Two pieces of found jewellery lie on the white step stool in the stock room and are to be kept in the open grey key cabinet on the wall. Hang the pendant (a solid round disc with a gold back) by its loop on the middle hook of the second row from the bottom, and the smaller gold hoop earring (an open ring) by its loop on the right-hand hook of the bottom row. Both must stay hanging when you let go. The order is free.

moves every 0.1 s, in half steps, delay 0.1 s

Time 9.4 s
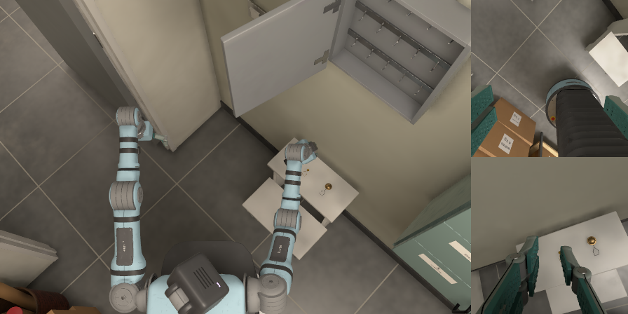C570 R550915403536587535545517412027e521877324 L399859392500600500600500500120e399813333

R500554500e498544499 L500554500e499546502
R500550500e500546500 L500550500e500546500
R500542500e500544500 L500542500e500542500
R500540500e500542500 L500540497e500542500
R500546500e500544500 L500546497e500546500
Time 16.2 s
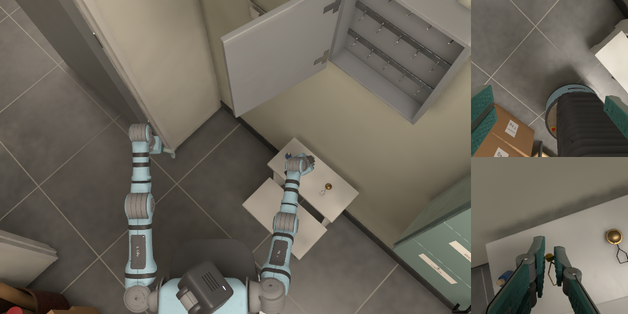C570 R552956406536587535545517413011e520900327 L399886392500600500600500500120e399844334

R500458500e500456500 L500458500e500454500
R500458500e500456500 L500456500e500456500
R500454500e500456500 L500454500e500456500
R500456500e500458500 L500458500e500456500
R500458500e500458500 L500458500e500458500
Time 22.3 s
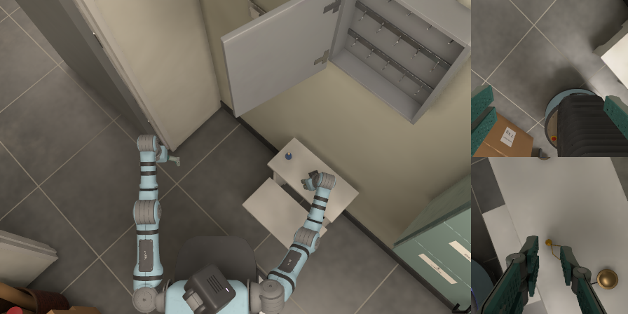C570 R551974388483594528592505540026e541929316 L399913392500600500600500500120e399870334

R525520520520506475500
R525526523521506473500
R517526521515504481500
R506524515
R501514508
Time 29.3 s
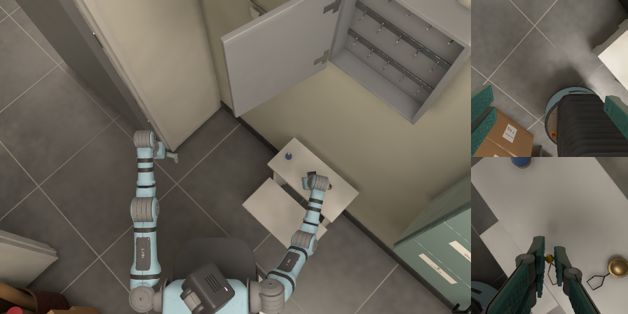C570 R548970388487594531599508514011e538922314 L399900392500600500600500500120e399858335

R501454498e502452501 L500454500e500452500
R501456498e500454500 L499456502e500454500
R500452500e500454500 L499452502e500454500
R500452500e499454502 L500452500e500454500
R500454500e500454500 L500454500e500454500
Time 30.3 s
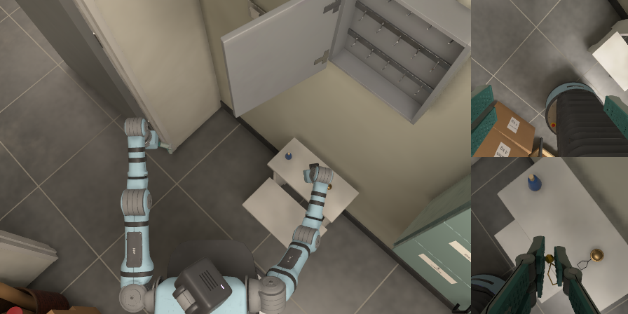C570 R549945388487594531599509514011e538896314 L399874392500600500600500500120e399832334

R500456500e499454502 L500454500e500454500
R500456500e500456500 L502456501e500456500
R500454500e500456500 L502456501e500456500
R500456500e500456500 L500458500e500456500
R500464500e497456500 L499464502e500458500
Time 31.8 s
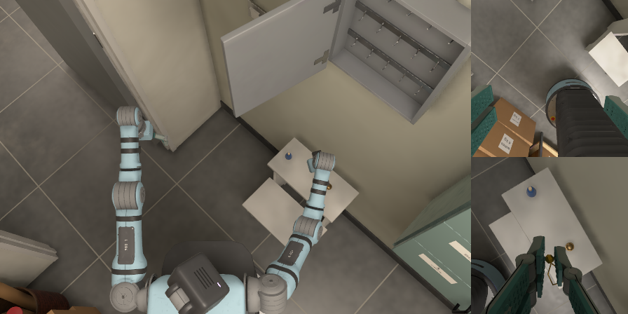C570 R554911389502597526595490529011e536871320 L399857392500600500600500500120e399815335

R532396505491476463500
R532392505491476463500
R532392505491476463500
R532392502492476461500
R530392501492476461500
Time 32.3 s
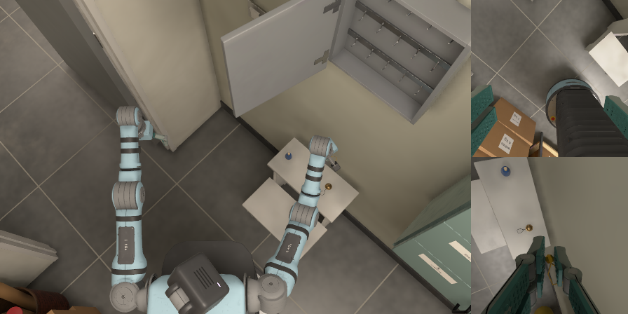C570 R563883390529593522578464551011e532859328 L399857392500600500600500500120e399815335

R530390498492476461500
R528392494491476463500
R528392494491476463500
R525394491493478464500
R521392486492478465500
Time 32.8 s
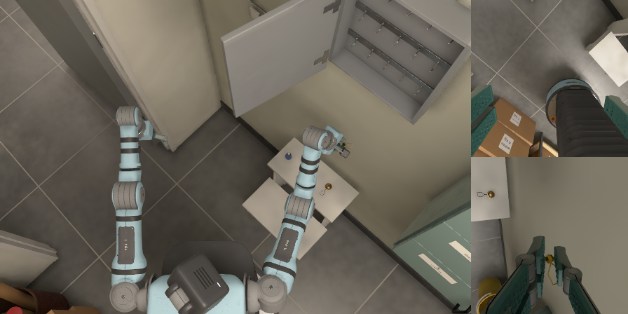C570 R570855389553581526549446569011e529848332 L399857392500600500600500500120e399815335

R519390482490478464500
R517392478492478465500
R514394473492480468500
R511394470492480468500
R509392466492478468500
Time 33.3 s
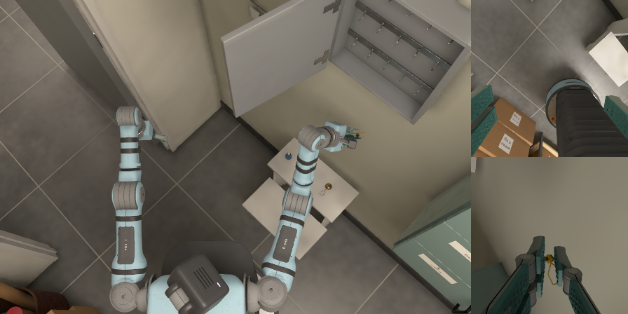C570 R575826384569565533517442580011e527838334 L399857392500600500600500500120e399815335

R506396464491478470500
R504396462491480470500
R505396461492480471500
R508394461494478469500
R511398463492478468500
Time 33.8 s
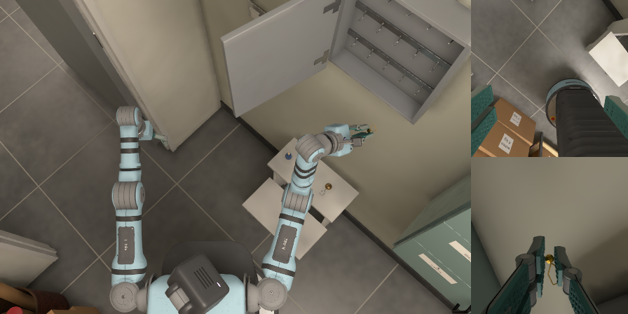C570 R576798374576549543485449584011e527827333 L399857392500600500600500500120e399815335

R515396468490478467500
R521394473490476467500
R529396482492476468500
R536402493492478468500
R534424502495482473500
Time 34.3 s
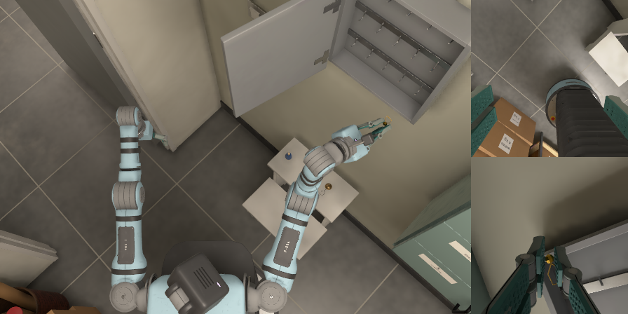C570 R582771368576532556455465582011e530810327 L399857392500600500600500500120e399815335

R526452503499486482500
R515476504
hold
R500496500
hold
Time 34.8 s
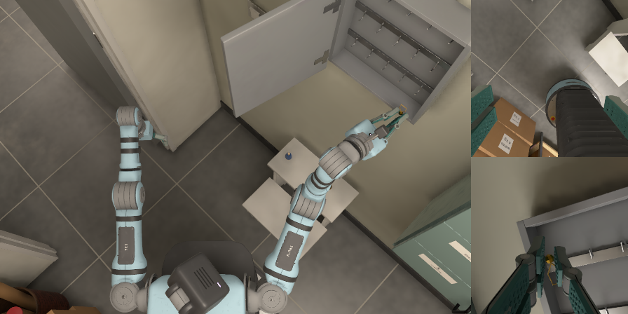C570 R587763368575525561445472579011e532806325 L399857392500600500600500500120e399815335

R502498501501500498500
R511498511501502498500
R520496523500504500500
R523496529500504500500
R525498527
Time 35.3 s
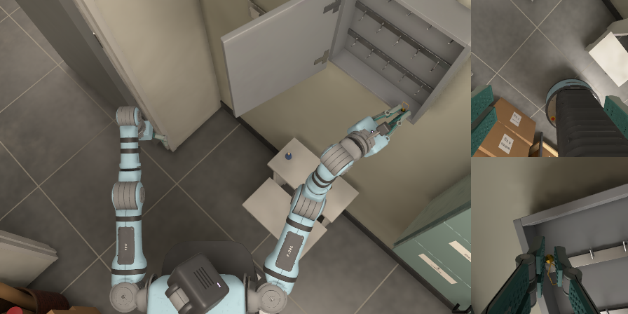C570 R590762372576525560446472580011e532804323 L399857392500600500600500500120e399815335

R524498524501502498500
R523498523
R518500519
R516504515
R513508513
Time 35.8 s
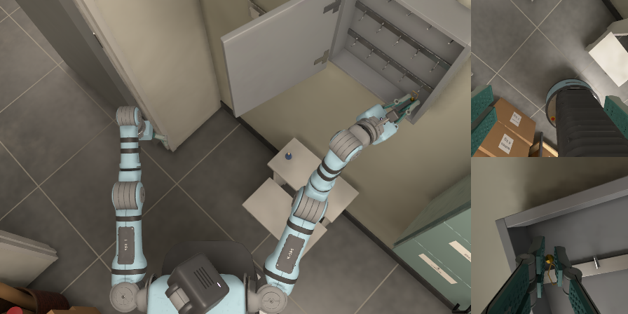C570 R596762378577525559448472580011e533800321 L399857392500600500600500500120e399815335

R510510510
R506512505
R502512501
hold
hold
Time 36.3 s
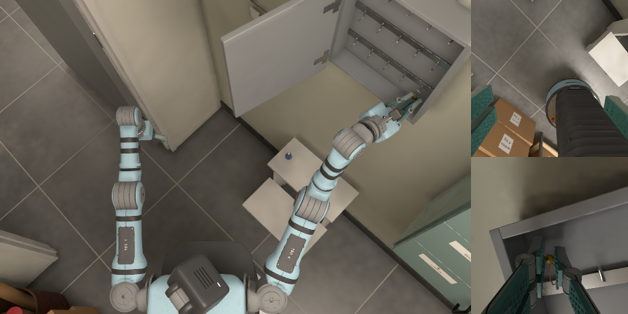C570 R597765380577524559447472580011e534803322 L399857392500600500600500500120e399815335

hold
hold
hold
R500500500500500500508
hold
hold
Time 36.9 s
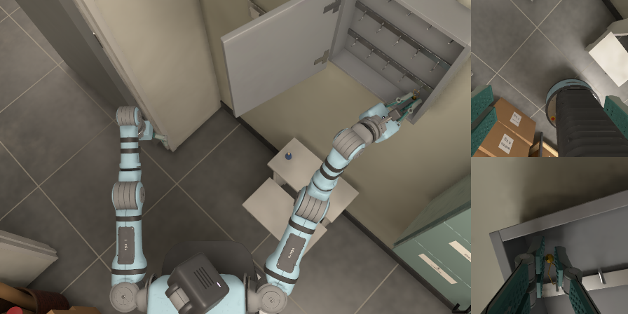C570 R597765380577524559447472580020e534803322 L399857392500600500600500500120e399815335

hold
hold
hold
hold
R484498485
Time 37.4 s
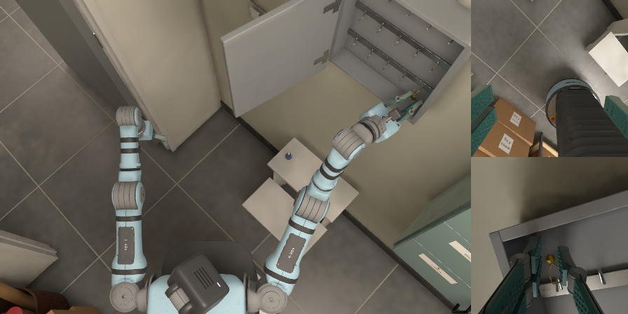C570 R597765380577524559447472580019e534803322 L399857392500600500600500500120e399815335

R468496470
R449498455502500501500
R437506448503504505500
R440536453509514515500
R452566467516524525500
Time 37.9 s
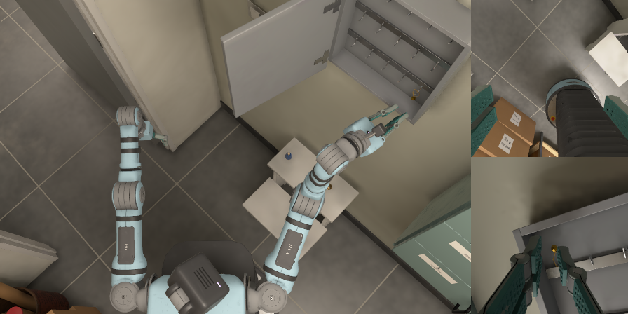C570 R584768369578524558451466580019e531813328 L399857392500600500600500500120e399815335

R468588485521530532500
R482598501523532536500
R491600508524532534500
R496598512525532533504
R500600516525534533500
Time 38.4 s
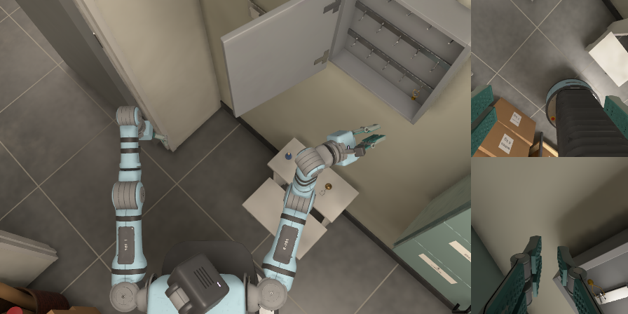C570 R579793368583535543486438577019e528832333 L399857392500600500600500500120e399815335

R505598519524534531507
R505598522525532530500
R505598522526532528500
R505600522528532529500
R504600521528532529505
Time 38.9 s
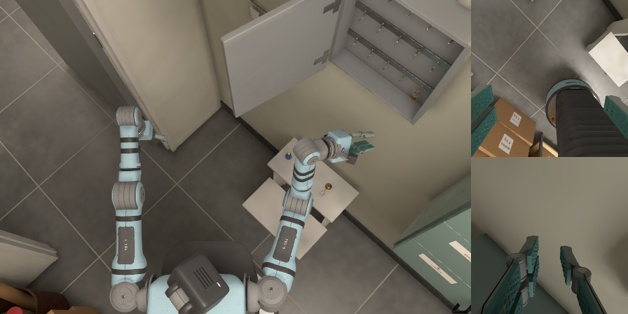C570 R580820374583548528526422557026e528846333 L399857392500600500600500500120e399815335

R501596518526532528500
R499596517526532528500
R498596516528530529500
R497598513528532529508
R494596511528532529500
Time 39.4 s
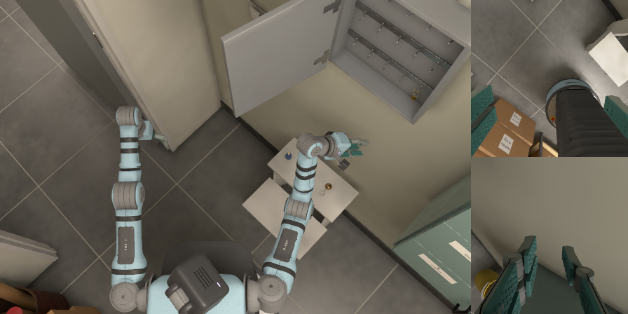C570 R580846379576563518559423523039e530856330 L399857392500600500600500500120e399815335

R493596509528532529500
R491592508525530530500
R492592507525530530500
R491594505526532531500
R489592504526532531500
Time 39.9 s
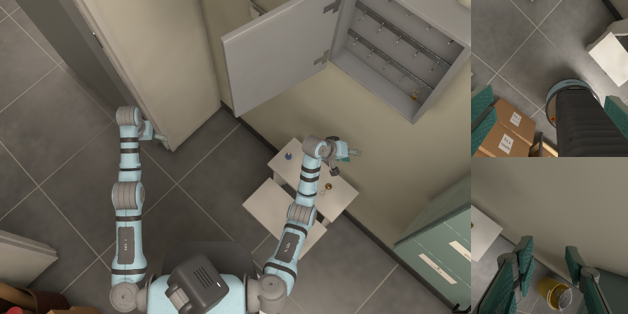C570 R578873381562578514579440484039e533864326 L399857392500600500600500500120e399815335

R489590504526530531500
R489590504526530531500
R489588504525530530500
R489588504526532531500
R489586504526530531500
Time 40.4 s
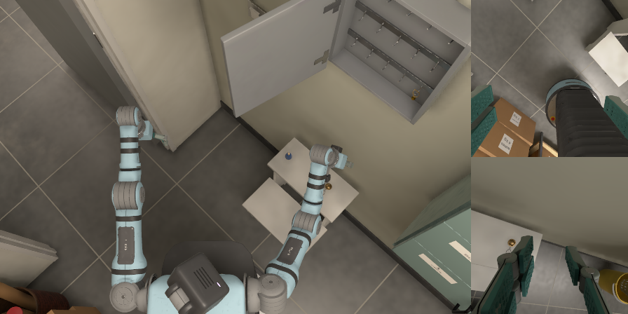C570 R576897382544588517580470449039e537872320 L399857392500600500600500500120e399815335

R489586504526530531500
R488586503526532531500
R488580503525530530500
R488566503521524525500
R492548501516518518500
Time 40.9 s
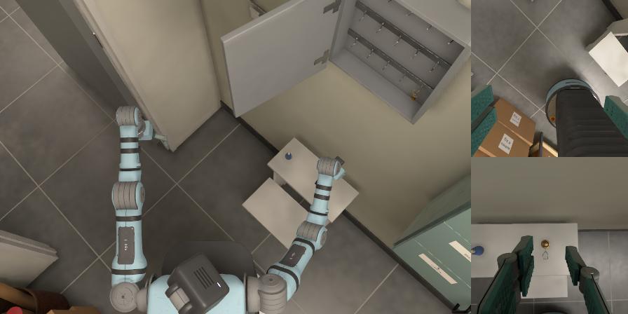C570 R573920383526593526566503425039e541879312 L399857392500600500600500500120e399815335

R496522502510508510500
R497506500
hold
hold
hold
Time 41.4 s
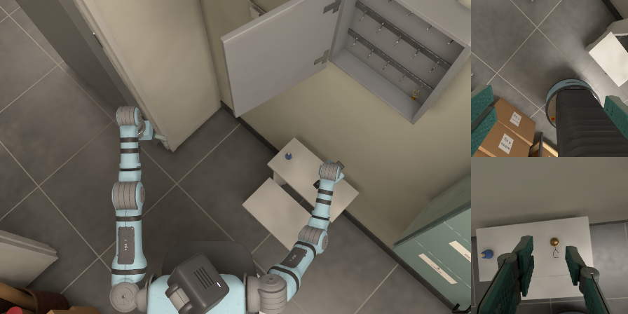C570 R572923383523593529562509422039e542880310 L399857392500600500600500500120e399815335

hold
R500502500 L500502500
R500510500e500510500 L500510500e500512500
R500522500e500522500 L500522500e500524500
R500532500e500536500 L500532500e500534500
R500540500e500542500 L500540500e500538500
R500550500e498546499 L498550499e500542500
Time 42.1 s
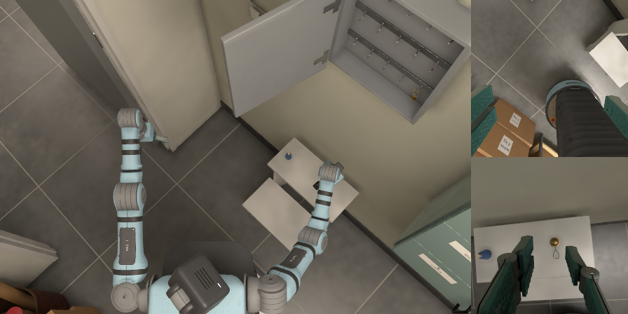C570 R572928383523593529563509423039e542887310 L399862393500600500600500500120e399822335

R500552500e498546499 L498552499e500544500
R500550500e498548499 L500550497e500546500
R500548500e498546499 L501548498e500546500
R500544500e500546500 L501544498e500546500
R500542500e501546498 L500544497e500546500
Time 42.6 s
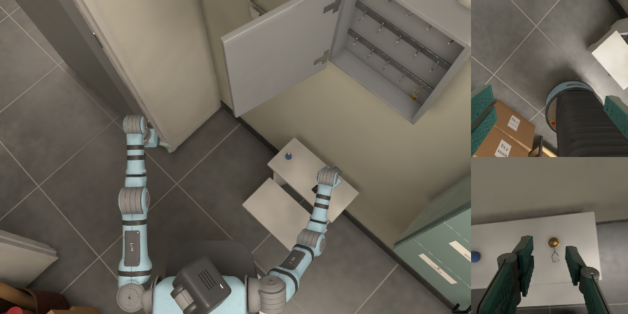C570 R572942383523593529563509423039e541900310 L399876393500600499600500500120e399834335

R500544500e501546498 L498546499e500546500
R500546500e500546500 L498546499e500546500
R498548499e498548499 L501548498e500548500
R498548499e498548499 L501548498e500548500
R500546500e500546500 L500546497e500548500
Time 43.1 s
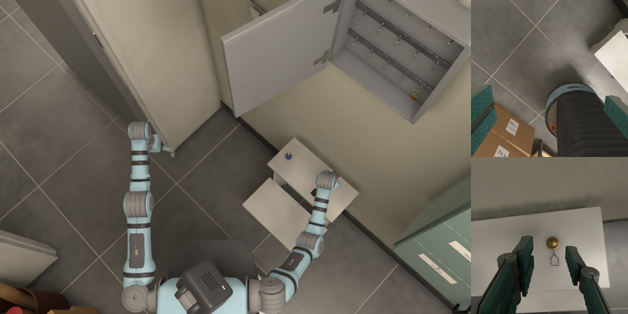C570 R572955383523593529563509423039e541912309 L399889393500600499600500500120e399847335

R500542500e500544500 L498542499e500546500
R500542500e501544498 L498542499e500546500
R500544500e501546498 L500544497e500546500
R500540500e501544498 L501540498e500548500
R500530500e503540500 L500530500e500544500
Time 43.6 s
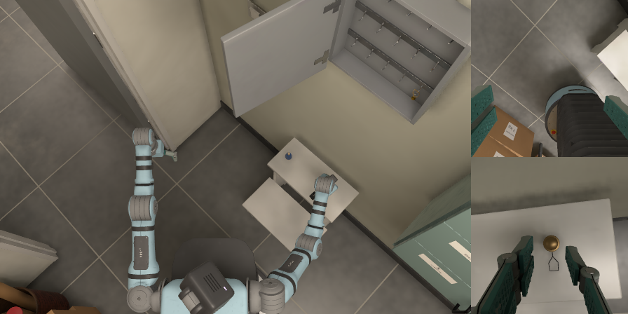C570 R572967383523593529563509423039e542925310 L399901392500600499600500500120e399860335

R500518500e502524501 L500520500e500528500
R500506500
hold
hold
hold
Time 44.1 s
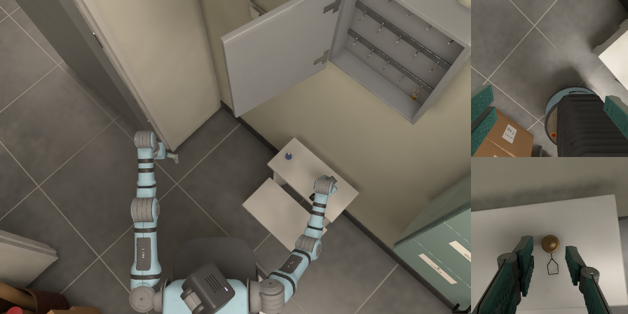C570 R572970383523593529563509423039e542928310 L399904392500600500600500500120e399863335

R500504500
R503516502
R507530508499500502500
R510542513498500503500
R513548516496500502500
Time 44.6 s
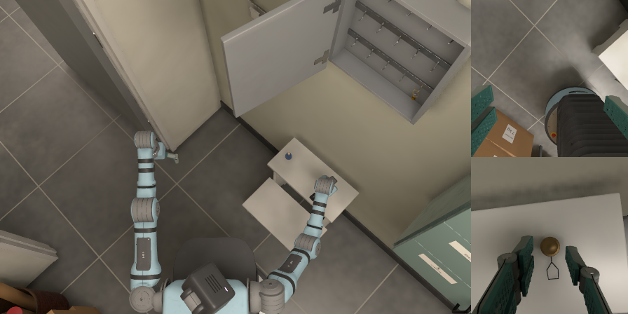C570 R573976385522593528562509422039e540926312 L399904392500600500600500500120e399863335

R513540513
R508526509500500500500
R503514505
R502504501
hold
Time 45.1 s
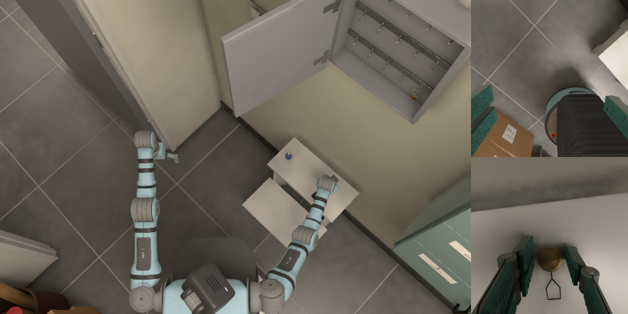C570 R575983387521594527562508422039e539921317 L399904393500600500600500500120e399863335

hold
hold
R500502500
R501504498
R501508498
R500510500
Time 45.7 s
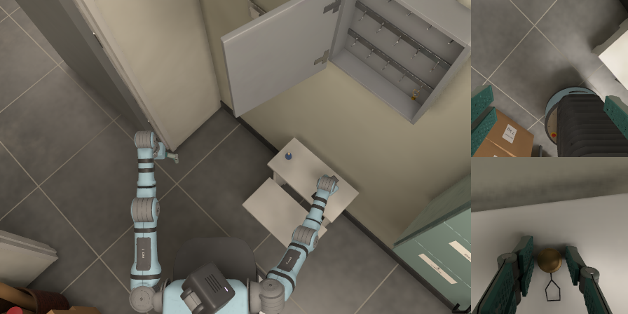C570 R576984387521594527562508422039e539921317 L399904392500600500600500500120e399863335

hold
R500500500
hold
R500500500
hold
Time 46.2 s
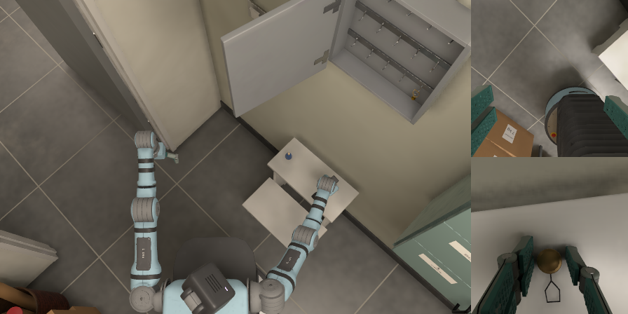C570 R576984387521594527562508422039e539921317 L399904392500600500600500500120e399863335

hold
hold
R500500500500500500490
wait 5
R500500500 L500498500
R500494500e500494500 L500494500e500494500
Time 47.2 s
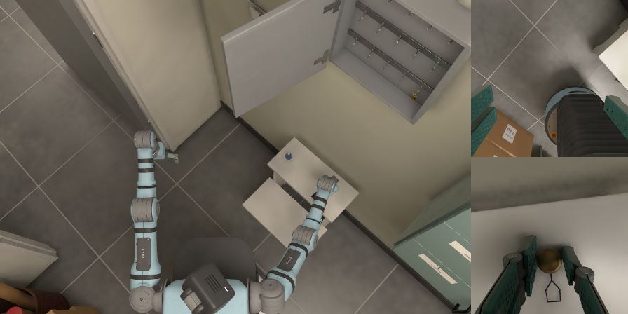C570 R575984387521594527562508422031e539921317 L399904392500600500600500500120e399863335

R500486500e500486500 L500486500e500486500
R500478500e500478500 L500478500e500478500
R498472499e500472500 L500472500e500472500
R498462499e500464500 L500464500e500462500
R501456498e501458498 L500458500e500458500
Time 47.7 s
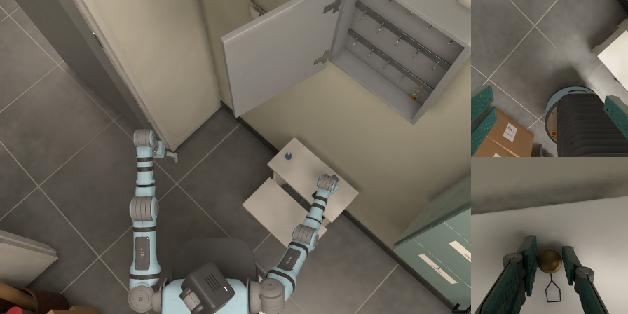C570 R575978387521594527562508422031e539915317 L399899392500600500600500500120e399856335

R501450498e501456498 L500450500e500454500
R500444500e501456498 L500442500e500452500
R500444500e501456498 L500444500e500450500
R500450500e500454500 L500448500e500452500
R498456499e500454500 L499456502e500454500
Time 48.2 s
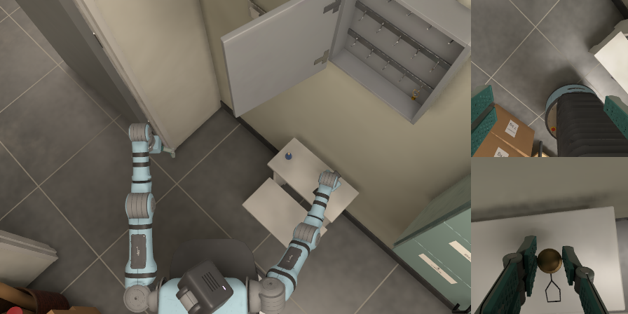C570 R576964387521594527562508422031e539902317 L399885392500600500600500500120e399844334

R500454500e500456500 L499454502e500454500
R500454500e500456500 L499454502e500454500
R500454500e500454500 L500454500e500454500
R500454500e500454500 L500454500e500454500
R500454500e500454500 L500454500e500454500
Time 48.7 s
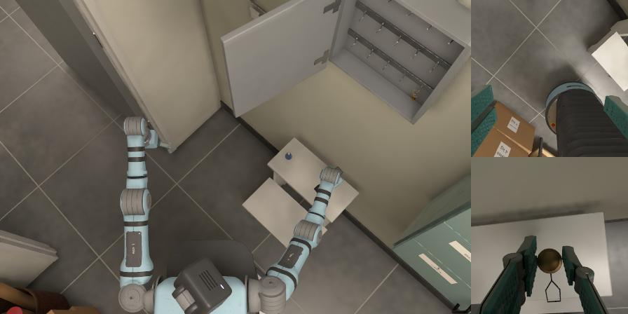C570 R576952387521594527562508422031e539890317 L399872392500600500600500500120e399831335

R500454500e500456500 L499454502e500454500
R500452500e500456500 L499452502e500454500
R498452499e500456500 L500452500e500454500
R500454500e500456500 L502454501e500454500
R500456500e500456500 L502456501e500454500
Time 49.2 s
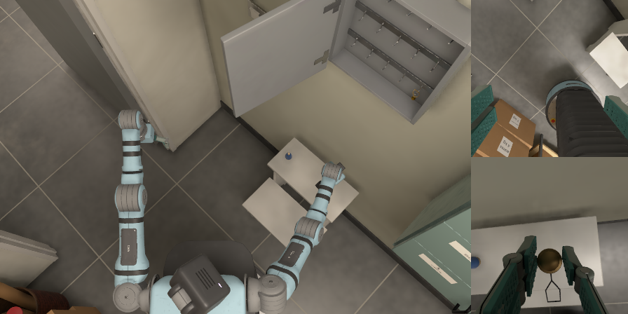C570 R575939387521594527562508422031e539877317 L399860392500600500600500500120e399818335

R500454500e500456500 L499454502e500454500
R500454500e500456500 L499452502e500454500
R501454498e500456500 L500454500e500456500
R500454500e500454500 L500454500e500454500
R498456499e500456500 L500456500e500456500
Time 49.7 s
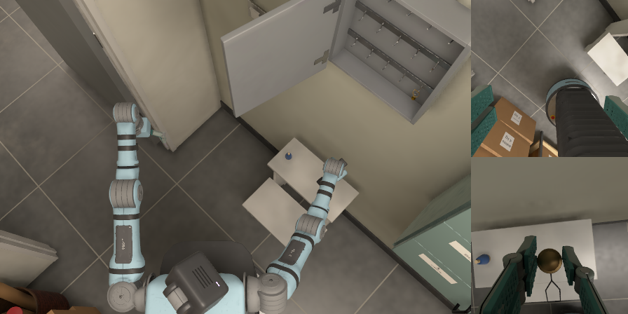C570 R576926387521594527562508422031e539865317 L399847392500600500600500500120e399806334

R500456500e500456500 L499456502e500456500
R500456500e500456500 L499456502e500456500
R500454500e500456500 L500454500e500454500
R500454500e500456500 L500454500e500454500
R500454500e500456500 L500456500e500456500
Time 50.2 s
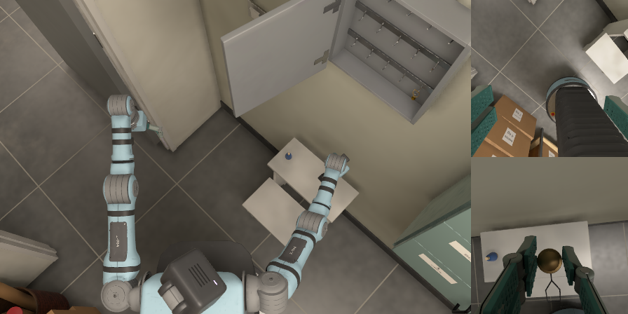C570 R576914387521594527562508422031e539852317 L399835392500600500600500500120e399794334

R500454500e500456500 L499454502e500454500
R500456500e500454500 L499456502e500454500
R500460500e499454502 L500460500e500456500
R498468499e498456503 L500468500e500460500
R500474500e499466502 L500472500e500468500
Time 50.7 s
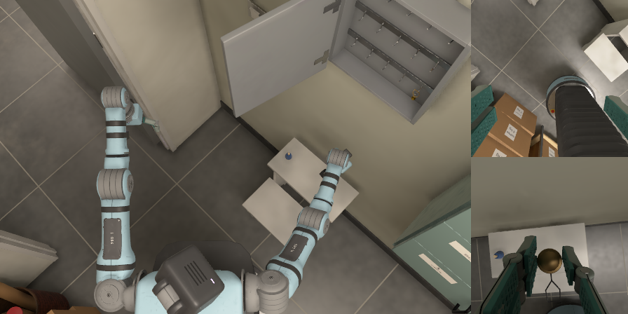C570 R576903387521594527562508422031e539840317 L399824392500600500600500500120e399782335

R500482500e500480500 L500482500e500482500
R500488500e500492500 L500490500e500492500
hold
R500498500
hold
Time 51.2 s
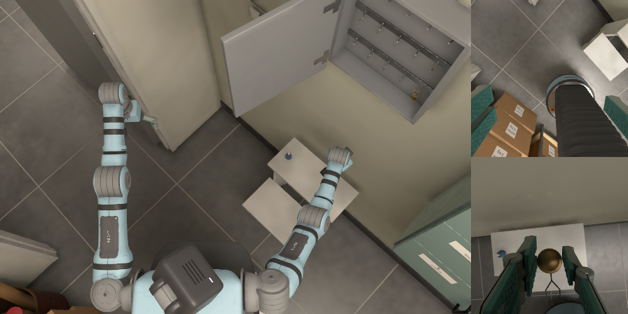C570 R576900387521594527562508422031e539837317 L399821393500600500600500500120e399779335

hold
R499476502495492493500
R498454503487480487500
R496432502479472481500
R494416501476466476500
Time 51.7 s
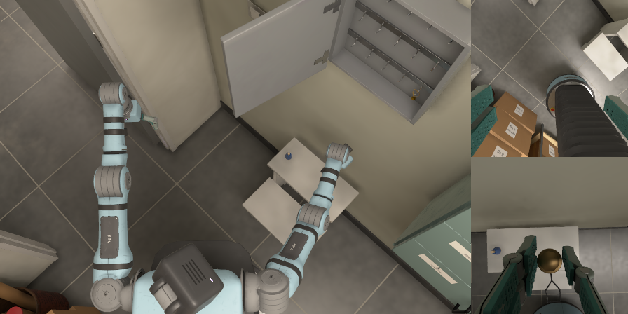C570 R575891387526594522572496431031e537836319 L399821393500600500600500500120e399779335

R494410498474464475500
R497408495473462473500
R495408493473464473500
R494408495473464473500
R494406495473462473500
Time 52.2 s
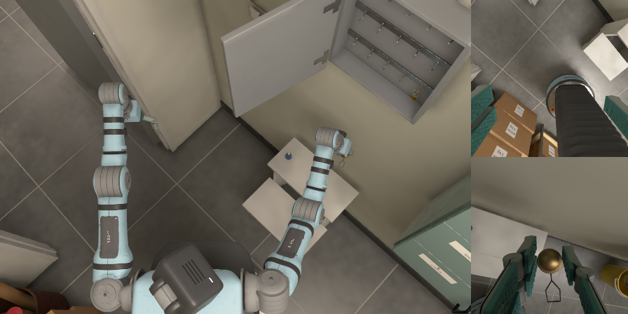C570 R574867387543589513586464463031e533832323 L399821392500600500600500500120e399779335

R494408495473464473500
R494404495473464473500
R491406495474464475500
R489404494475462473500
R488402496475462470500
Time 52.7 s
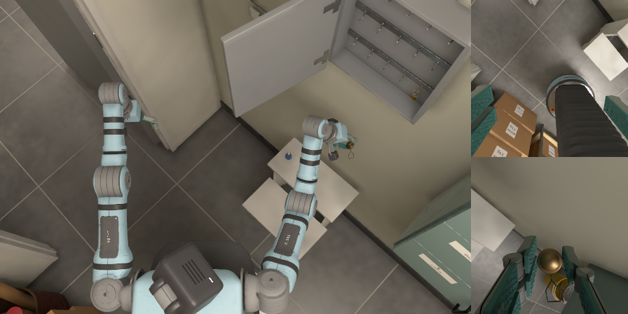C570 R572842385559580512580440504031e528827328 L399821393500600500600500500120e399779335

R488404496474464472500
R487402494474464472500
R485402493474464472500
R485404493474466472500
R485402493474466472500
